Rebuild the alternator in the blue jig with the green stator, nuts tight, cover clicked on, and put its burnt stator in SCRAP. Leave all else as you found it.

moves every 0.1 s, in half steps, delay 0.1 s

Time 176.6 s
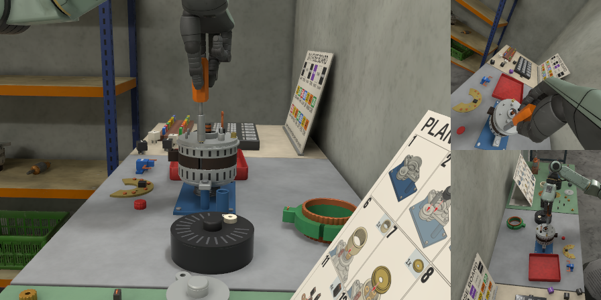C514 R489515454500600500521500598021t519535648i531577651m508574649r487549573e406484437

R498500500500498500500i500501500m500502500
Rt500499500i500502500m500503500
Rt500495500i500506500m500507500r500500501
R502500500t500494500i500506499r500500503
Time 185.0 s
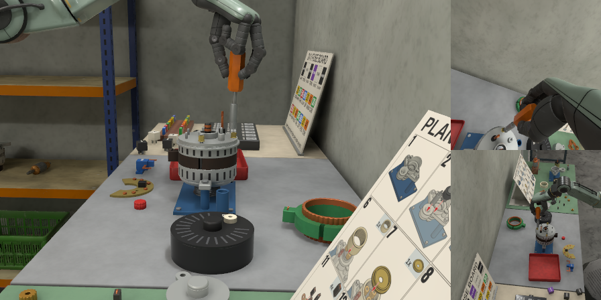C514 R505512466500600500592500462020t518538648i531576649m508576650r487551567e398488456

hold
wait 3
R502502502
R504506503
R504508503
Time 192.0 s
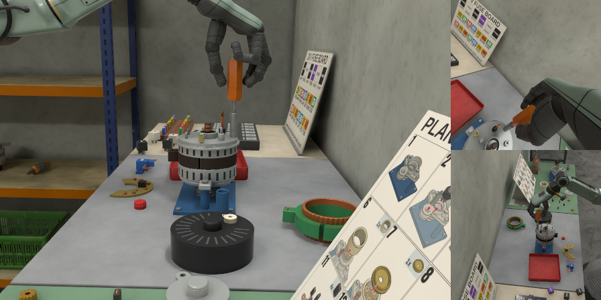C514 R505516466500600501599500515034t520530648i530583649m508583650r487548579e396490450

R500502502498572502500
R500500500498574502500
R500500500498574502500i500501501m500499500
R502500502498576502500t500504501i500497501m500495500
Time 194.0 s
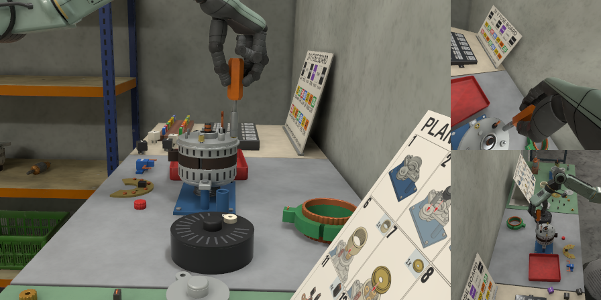C514 R505515467500600500587500549020t520536648i531576650m508575650r487550569e401488447

R500498498500420500500t501511497i499494498m500495498
R500498498502418502500t500503500i500499500m500499500
R500500498502416502500t500499500i500501500m500501500r500499501
R500498500500416500500
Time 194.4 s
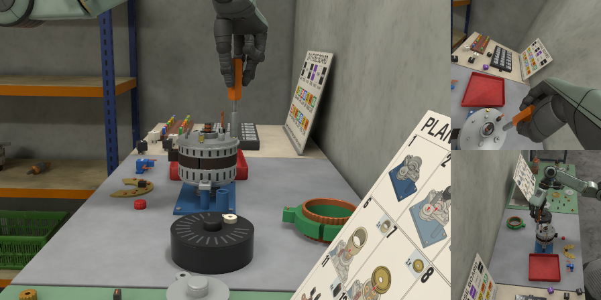C514 R505515466500600500545500589022t520535649i531577650m508575650r487550568e413480443

R500498500500426500500i500501500m500501500
R500498500500456502500t500500499i500501500m500501500
R500498500500492502500t500497500i500504500m500504500
R500498500500536500500t500494500i500506500m500507500r500499504
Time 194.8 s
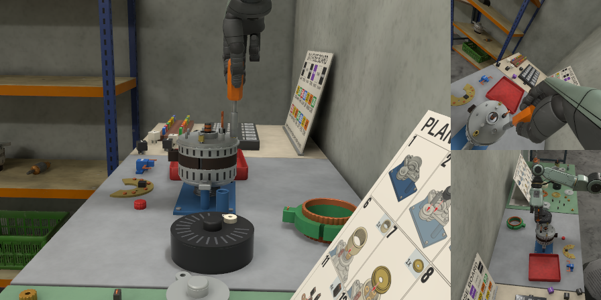C514 R506515466500600500496500600025t520534648i531579650m508577650r487550569e427469442

R498500500500568500500t500496500i500504500r500499507
R496500499500580500500i500501500m500503500r500499507
R498500500500584500500r500500505
R500500502500582498500m500499500r500500503
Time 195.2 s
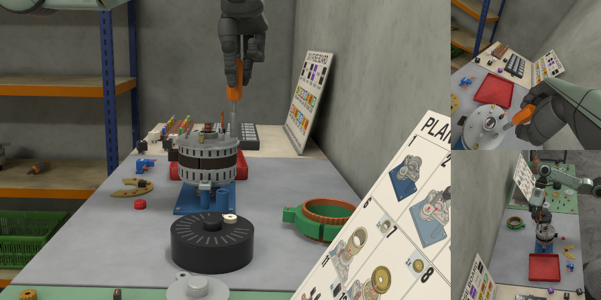C514 R506515466500600500536500593035t520530648i531583650m508583650r487548576e416478442

R500500502500580498500r500500502
R500500502500576500500
R500500500500574500500r500500501
R500500500498572500500
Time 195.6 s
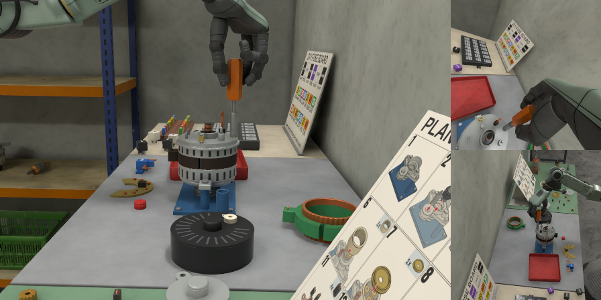C514 R505515466499600501583500555034t520530648i531583650m508583650r487548579e402487446

R500500502498570500500
R500500502498568500500
R500502502498568500500
R502502502498570500500
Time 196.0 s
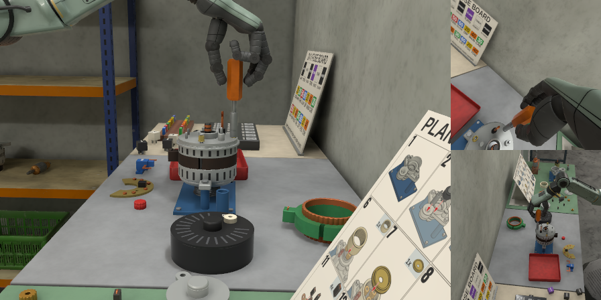C514 R505515466500600501600500505034t520530648i531583650m508583650r487548580e396490451

R500500500498570500500
R500500500498572500500t500499501m500499500
R502500502498574502500t500502501i500496500m500496500
R502500502498576502500t500506500i500493500m500495500
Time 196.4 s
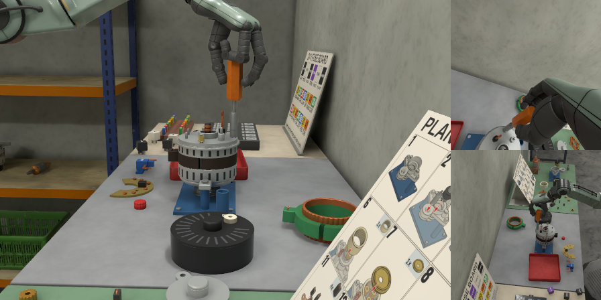C514 R505515466500600501588500452035t520529648i531583650m508582650r487548580e398488457

R500498502498562500500i499495500m500495500
R500500502498532502500t500506500i499495500m500495500
R500500500500492502500i500495500m500495500
R498500498500452502500t500502499i500498499m500499499
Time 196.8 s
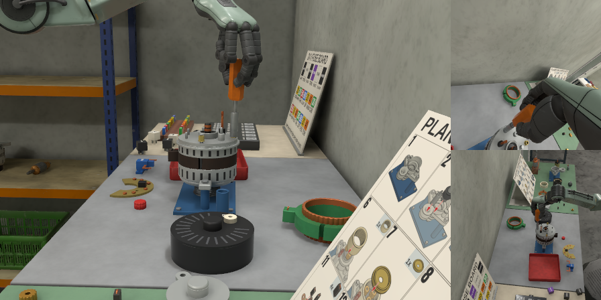C514 R506515467501600500560500420023t520534649i531577650m508576650r487548580e405484463

R498500498500428500500t501509497i499496498m500497498r500501497
R498500500500424500500t502516495i499494498m500495497r500500496
R500500500500426500500t501517495i499492498m500494497
R502500500500428498500i499491497m500493497r500500497
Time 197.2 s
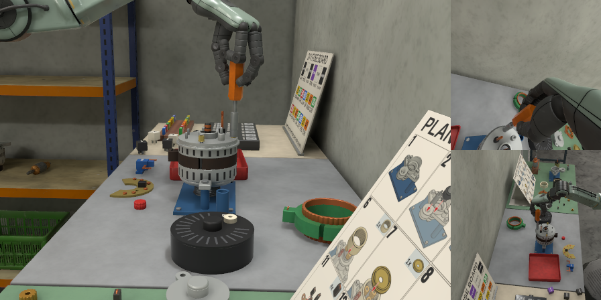C514 R505515466500600500589500454020t520536648i531576650m508574649r487549577e398488457

R500500500502430498500r500500497
R500498500502430500500r500500497
R500498498500430500500m499493498r500501497
R500500498500428500500r500501497
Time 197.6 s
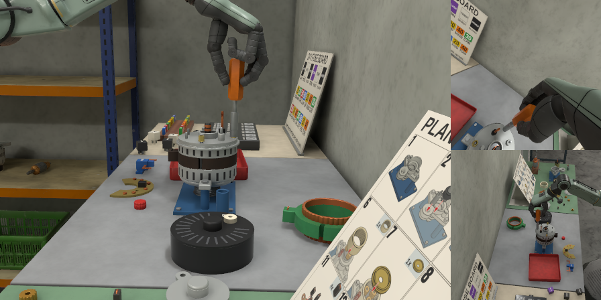C514 R505515466500600500600500506019t520537648i531576649m508574649r487548573e396490451

R500498500502428500500
R500498500502426500500m500494498r500501497
R502500500502424500500
R502500500502420500500
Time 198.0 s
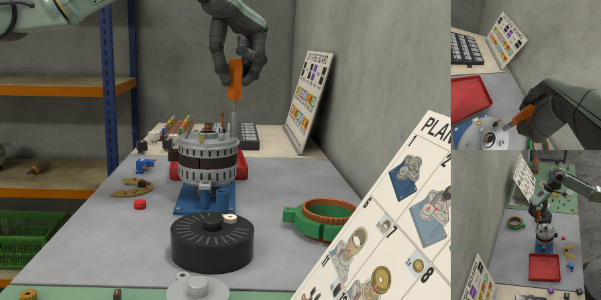C514 R505515466500600499582500557019t520536648i531576649m508573649r487550570e402487446

R500500498500418500500r500502499
R500500498500416502500t501513496i499493498m500495498r500501499
R500498500502418502500t500505499i500497499m500498499
R500498500502422502500t500499500i500501500m500501500r500499501
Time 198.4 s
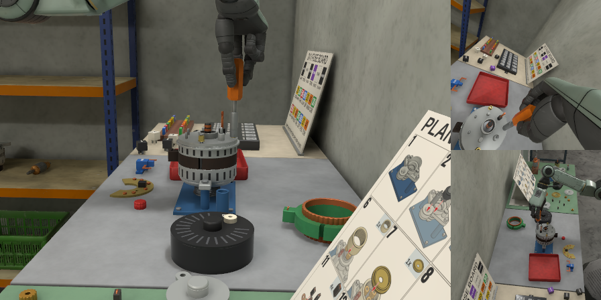C514 R506515466501600499534500594019t520536648i531575649m508574649r487552568e416478442

R500498500500446500500
R500498500500478500500i500501500m500501500
Rt500499500i500501500m500501500
Rt500498500i500503500m500503500
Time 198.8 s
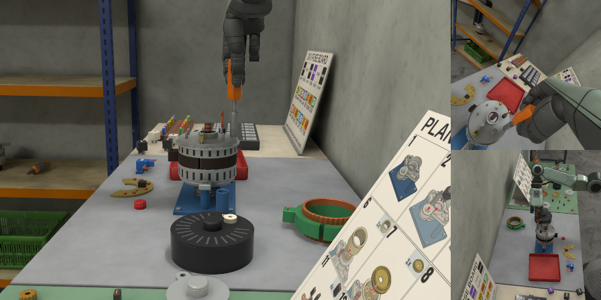C514 R506515466500600500495500600023t520534648i531577649m508575649r487551569e427469442

Rt500495500i500505500m500508500r500499503
Rt500496500m500507500r500499506
Rr500499507
Rr500499506
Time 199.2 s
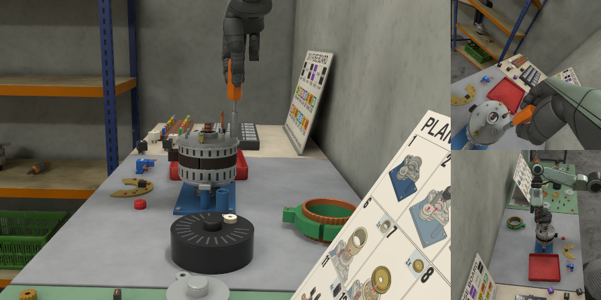C514 R506515466500600500495500600032t519530648i531582649m508582649r487550572e427469442

R500500500500512500500i499500500r500499505
R500500500500544500500
R498500500500570500500
R498500500500580500500r500500501
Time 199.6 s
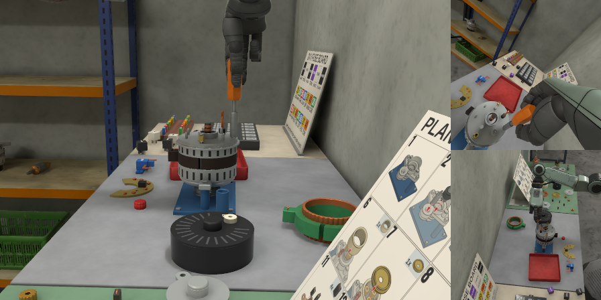C514 R506515466500600500510500599034t519530648i531583649m508583649r487548579e423472442

R498500500500582500500
R498500502500580500500
R500502502500578498500
R502502502498576498500
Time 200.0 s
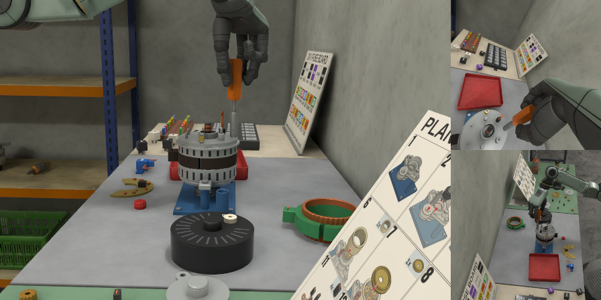C514 R505515466499600500566500575034t519530648i530583649m508583649r487548580e408484444

R500500500498574500500
R500498500500572500500
R500500502500570500500
R500502502498568500500
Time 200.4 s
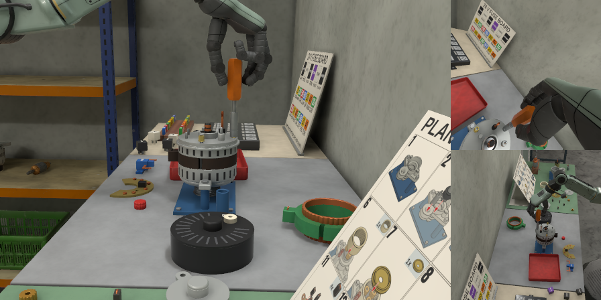C514 R506515466500600501596500528034t519530648i530583649m508583649r487548580e398489449

R502500500498568500500
R500500500498570500500
R500502502498570500500
R500502502498572502500i500501500
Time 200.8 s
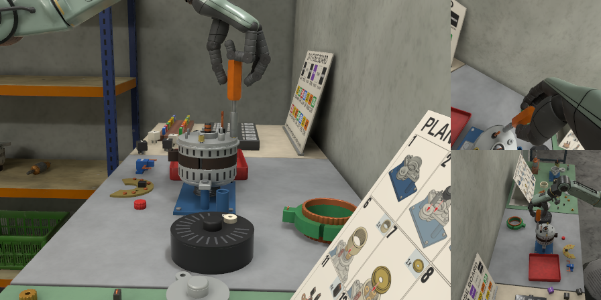C514 R506515466500600501597500475034t519530648i530583649m508583649r487548580e396489454

R502500500498574502500t500503500i500497500m500496500
R502500500498576502500t500507500i500493500m500493500
R500500502498556502500t500510500i500490500m500490500
R500500502498526502500t500502500i500501500m500499500
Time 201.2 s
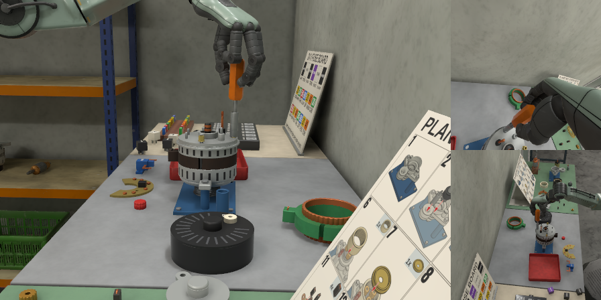C514 R506515466501600501569500427028t519533648i530580650m508579649r487548580e403485461

R498500500500484502500t501507498i499499499m500500499r500500497
R498500500500444502500t502513496i499495498m500498498r500500496
R498500500500426500500t502514496i499492498m500495498
R500500498500426500500t502514496i499489497m500493498r500500497
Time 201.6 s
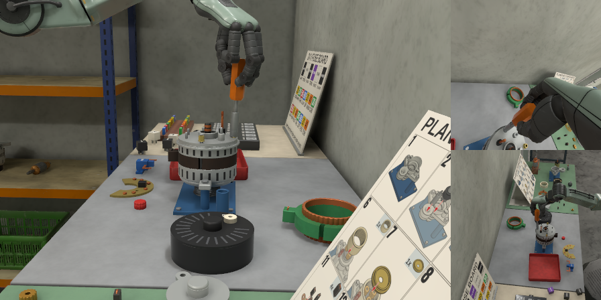C514 R506515467500600500575500433022t519537648i530580650m508576649r487549577e402486460

R500500498500428500500r500500497
R500500500500428500500t501514496r500500497
R500500500502428500500r500501497
R500498500502428500500r500501497
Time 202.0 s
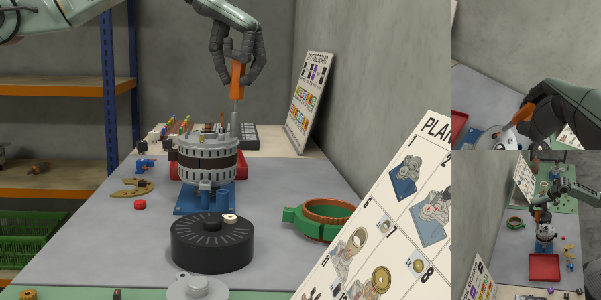C514 R505515466500600499598500482020t520538648i531578649m508574649r487549573e396489454

R500500500502430498500
R500500498502430498500t500515496r500501497
R500500498500428500500
R502500500500426500500
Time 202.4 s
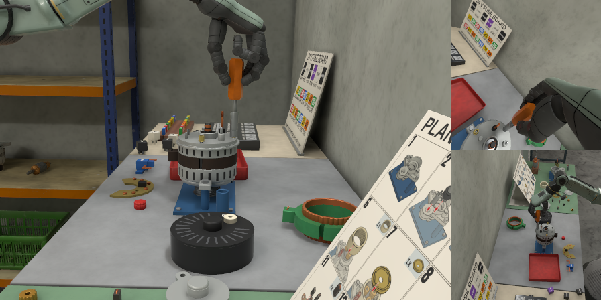C514 R505515466500600500594500535020t520537648i531578649m508574649r487550570e398489448

R502500500502424500500r500502499
R500500498502420502500t500510497i499493498m500497499r500501499
R500500498500418502500t500503500i500498500m500499500r500499500
R502500500500416500500t500499500i500501500m500501500
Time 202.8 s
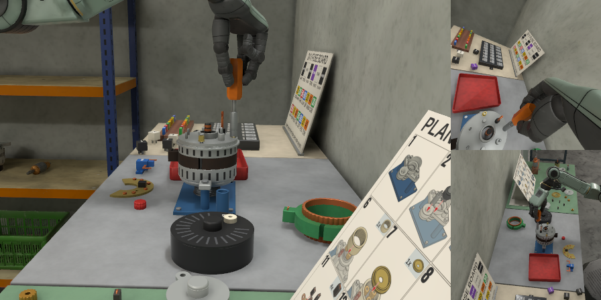C514 R505515466500600500559500581020t520537648i531578649m508574649r487552568e409483444

R500500500502418500500
R500500500502426502500i500501500m500501500
R500498500500452502500t500499500i500501500m500502500
R500498500500488502500t500497500i500504500m500504500
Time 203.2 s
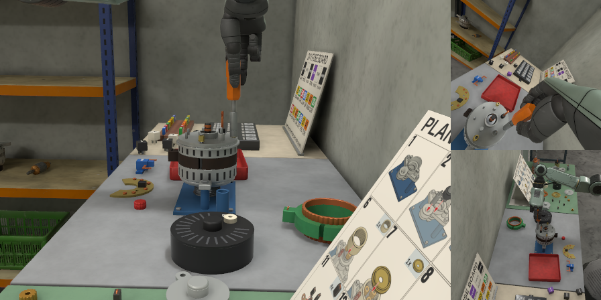C514 R506515466500600500503500600023t520536648i531580650m508575649r487550568e425471441

R498500500500532500500t500496500m500504500
R498500500500566500500t500496500m500504500r500499504
R498500500500580500500i500500501r500499506
R500498500500582500500t500498500i500499500m500503501r500499507
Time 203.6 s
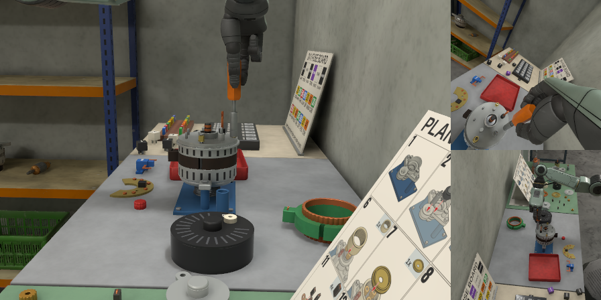C514 R506515466500600500520500598031t520532648i531584650m508580649r487550569e421475442

R500500502500582498500r500499506
R500500502500580498500r500500505
R500500502500578500500r500500503
R500500500498574500500r500500502
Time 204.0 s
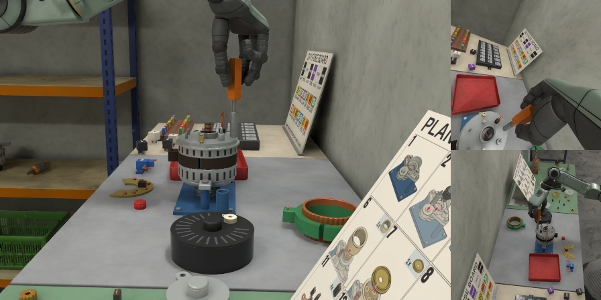C514 R506515466500600500573500568033t520530648i531583650m508582650r487548578e405485445

R500500500498572500500
R500500502498570500500
R500500502498570498500
R500502502498570498500
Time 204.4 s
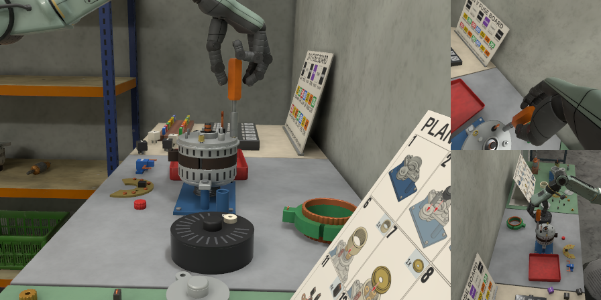C514 R506515466499600500598501519034t520530648i531583650m508582650r487548580e397489450

R500500502498570500500
R500500500500570502500
R502500500500572500500
R502500502498574500500t500502500i500498500m500497500
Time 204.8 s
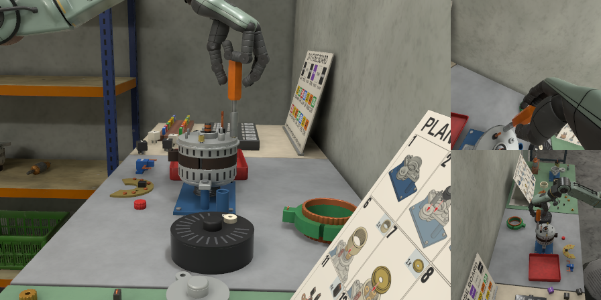C514 R505515466500600501594500466034t520530648i531583650m508582650r487548580e397489455

R500500502498576502500t500506500i500494500m500493500
R500498502498564502500t500509500i500491500m500495500
R500500502498536502500t499503500i500496500m500495500
R500500500498496502500i499500500m500499500
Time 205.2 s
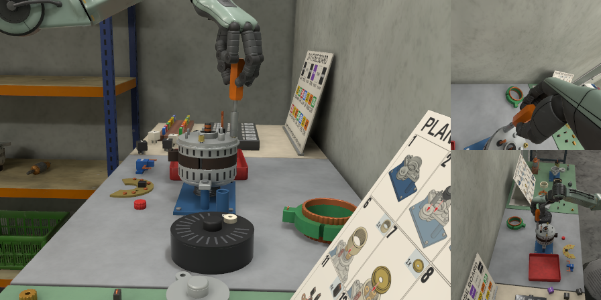C514 R506515466501600501564500423024t520534648i531578650m508577650r487548580e404484462

R500500498500454502500t501507498i499497499m500496499r500500498
R498500498500430500500t502514496i499494498m499494497r500500496
R498500498500424500500t502517496i499492498m499493497
R500500500500426500500t502516496i499491498m499492497r500500496
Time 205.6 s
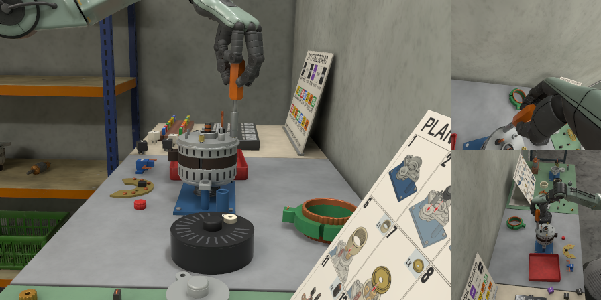C514 R506515466500600500581500441022t520536648i530577650m508576650r487548578e400487459

R502500500500428500500m500492497r500500497
R500500500502428500500r500500497
R500500500502430498500t501516495r500501497
R500500500502430498500
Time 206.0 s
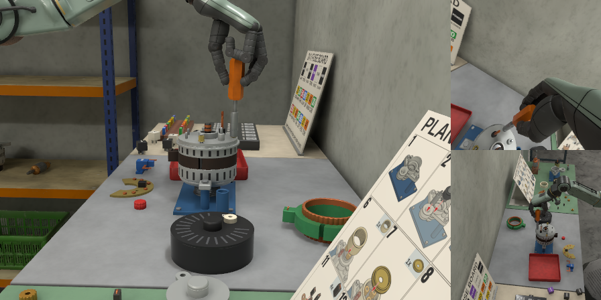C514 R505515466499600499600501492021t520536648i531576650m508575649r487548573e396489453

R500500500500428500500r500501497
R500500498500428500500
R502500498502428500500r500501497
R500500500502424500500
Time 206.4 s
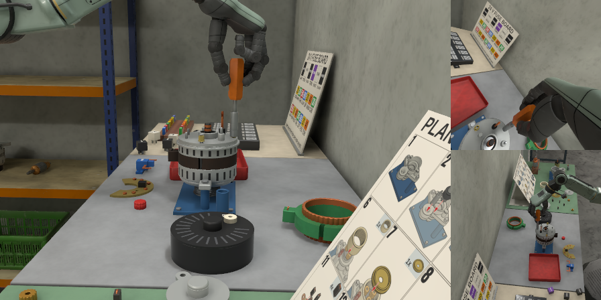C514 R505515466500600499590500544021t520536648i531577650m508575649r487550570e400488447

R500500500502420500500
R500500498500418502500r500502499
R500500498500418502500t500513497i499493498m500493498r500501500
R502500500502418500500t500506499i500497499m500497499
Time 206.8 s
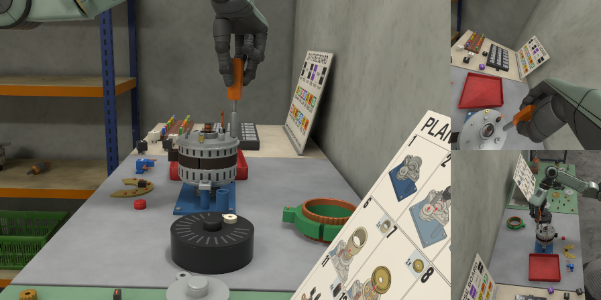C514 R505515466500600499550500587021t520536648i531577650m508575649r487551567e412481443

R502500500502418500500t500500499i500501500m500501500r500499501
R500500498500442502500t500500499r500499500
Ri500501500m500501500
R498498500500496500500t500499500i500501500m500501500
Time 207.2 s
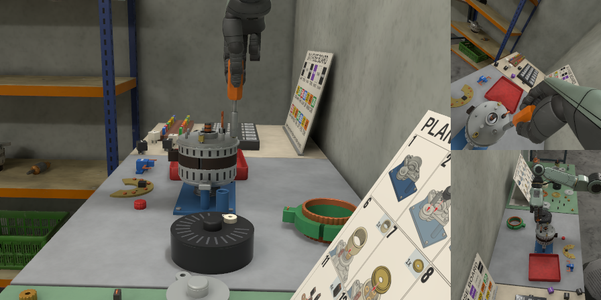C514 R506515466500600500497500600024t520535648i531578650m508577650r487551568e427469442

Rt500498500i500502500m500503500
Rt500495501i500505500m500506500r500499503
Rr500499506
Rr500498507
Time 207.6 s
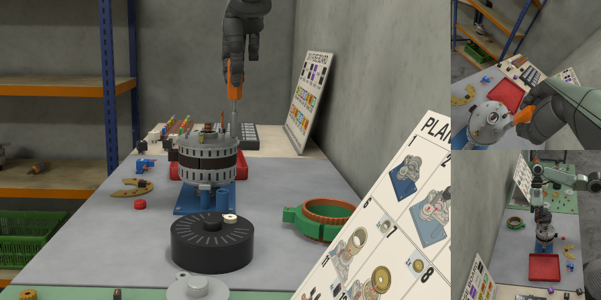C514 R505515466500600500496500600029t520532648i531580650m508580650r487550568e427469442

R502500500500524500500t499499500r500499507
R500500502500556500500r500499506
R496500501500576500500r500500504
R498498500500582500500
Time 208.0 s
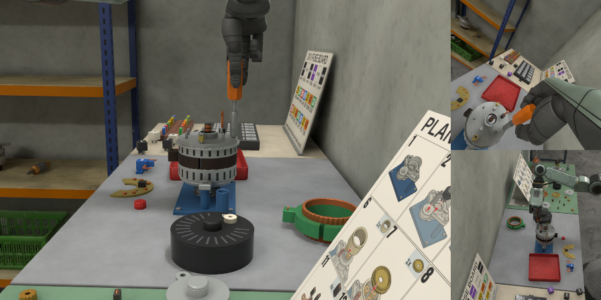C514 R506515466500600500516500599035t520530649i531583650m508583650r487548578e422474442

R500500500500582500500
R500502502500580500500
R500502502498578498500
R500500500498574498500
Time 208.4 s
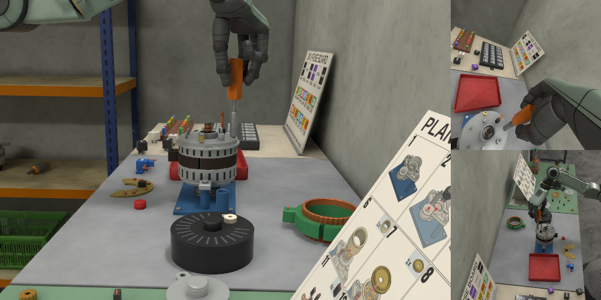C514 R505515466499600500570500571035t519530649i531583650m508583650r487548579e407484444

R500500500500572500500
R500500502500570500500
R500500502498568500500
R500502500498568500500
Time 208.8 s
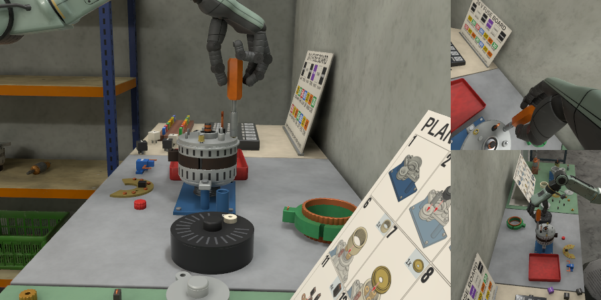C514 R506515466500600501597500523035t519530649i531583650m508583650r487548579e398489449

R502500500498570500500
R500500502498570500500
R500500502498570502500
R500500502498572502500t500502500i500497500m500498500
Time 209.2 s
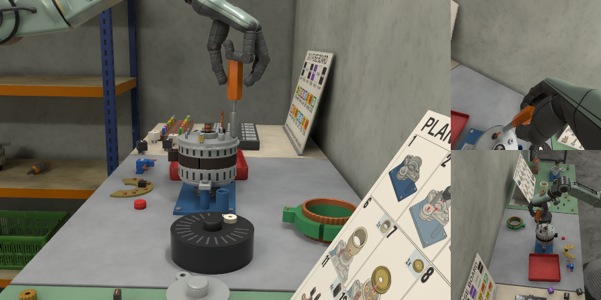C514 R506515466500600501595500470035t519530649i531583650m508583650r487548579e396489455

R502502502498576502500t500506500i500494500m500494500
R502500502498572502500t500509500i500491500m500491500
R500498500498546502500t500504500i500495500m500495500
R500500500500510502500t500499500i500499500
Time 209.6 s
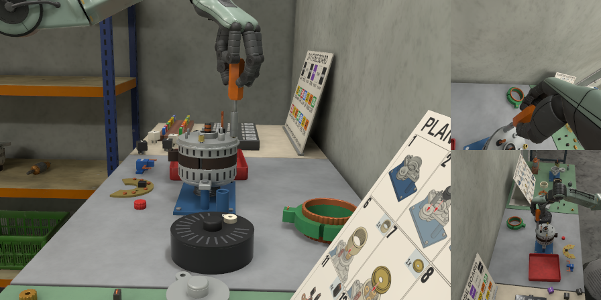C514 R506515466501600500565500424024t519534649i531578650m508577650r487548579e404485462

R498500500500466502500t501507498i499497499m500498499r500500499
R498500500500434500500t502514496i499494498m500495498r500500497
R498500498500424500500t502519495i498492498m499493497r500500496
R498500500500426500500i499491497
